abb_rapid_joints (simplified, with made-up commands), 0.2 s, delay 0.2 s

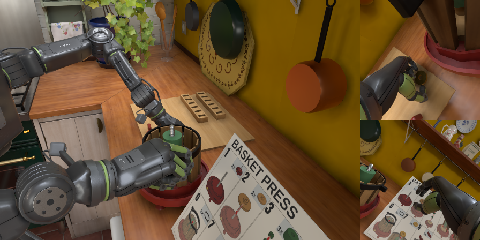R joints 91 53 -84 98 -105 20 -163, 618 -124 1160, 49 41 -77, 59 49 64, 23, tips 15 28 125, 24 65 126, 6 66 126, -10 40 66, -22 39 59. L joints 102 52 -123 101 56 -45 68, 546 266 921, -2 0 -100, -100 0 2, 32, tips 16 -15 108, 16 -79 109, 6 -44 74, -10 -40 66, -22 -39 60. Torso joints 452. Base. Camera 681 -494 1502, -12 85 -51, 99 14 -1
T_ROB_R: MoveAbsJ [90.5,52.7,-84.2,98.0,-105.2,20.2,-163.4], v10, fine, tool0;
T_ROB_R: g_MoveTo 23.1;
T_ROB_R: Set_thumb [15.2,27.7,124.8];
T_ROB_R: Set_index [23.5,65.4,125.6];
T_ROB_R: Set_middle [6.4,66.0,125.7];
T_ROB_R: Set_ring [-9.8,40.0,65.8];
T_ROB_R: Set_little [-21.7,39.3,59.4];
T_ROB_L: MoveAbsJ [101.7,52.5,-123.1,101.4,56.2,-45.0,67.8], v10, fine, tool0;
T_ROB_L: g_MoveTo 31.5;
T_ROB_L: Set_thumb [15.8,-14.9,107.9];
T_ROB_L: Set_index [15.6,-79.4,108.5];
T_ROB_L: Set_middle [6.3,-43.5,74.4];
T_ROB_L: Set_ring [-9.8,-40.0,65.9];
T_ROB_L: Set_little [-21.5,-39.0,60.0];
Set_torso [451.7];
Set_base [0.0,0.0,0.0];

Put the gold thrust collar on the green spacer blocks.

T_ROB_R: MoveAbsJ [90.5,52.6,-84.3,97.8,-105.1,20.2,-163.5], v10, fine, tool0;
T_ROB_R: g_MoveTo 23.5;
T_ROB_R: Set_thumb [15.4,27.8,124.8];
T_ROB_R: Set_index [23.6,65.9,125.6];
T_ROB_R: Set_middle [6.5,65.9,125.6];
T_ROB_R: Set_ring [-9.9,39.9,65.8];
T_ROB_R: Set_little [-21.5,39.3,59.5];
T_ROB_L: MoveAbsJ [100.8,52.3,-123.0,100.9,55.5,-44.5,68.2], v20, fine, tool0;
T_ROB_L: g_MoveTo 31.9;
T_ROB_L: Set_thumb [15.9,-14.9,107.8];
T_ROB_L: Set_index [16.1,-78.9,108.7];
T_ROB_L: Set_middle [6.3,-43.3,74.8];
T_ROB_L: Set_ring [-9.8,-40.0,65.7];
T_ROB_L: Set_little [-21.2,-38.8,60.4];
Set_base [0.1,-0.1,0.0];
